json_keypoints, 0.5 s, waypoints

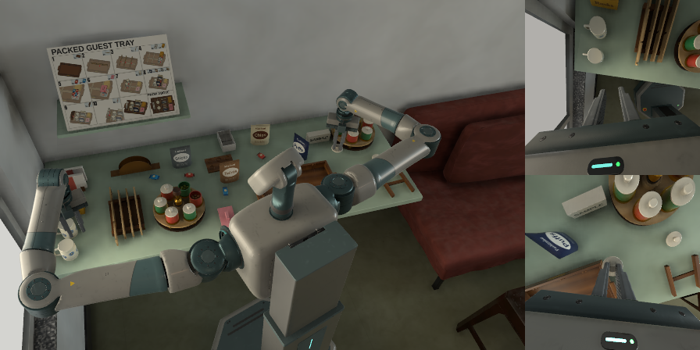R 431 -582 125, 0 -1 -100, -71 -71 0, 15. L 485 520 240, 0 0 -100, 0 -100 0, 30. Base. Camera -576 509 1558, 54 -38 -75, -54 -84 4
{"right": {"points": [430.9, -580.7, 245.2, 443.9, -569.3, 125.1, 418.8, -594.4, 125.3]}, "left": {"points": [484.1, 520.1, 359.8, 484.6, 495.1, 239.9, 484.4, 544.9, 239.8]}, "base": [0.0, 0.0, 0.000]}

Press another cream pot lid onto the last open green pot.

{"right": {"points": [485.2, -373.6, 276.7, 495.4, -364.2, 156.7, 475.9, -383.7, 156.7]}, "left": {"points": [484.1, 520.5, 359.7, 484.6, 495.4, 239.8, 484.4, 545.2, 239.7]}, "base": [0.0, -0.1, 0.000]}
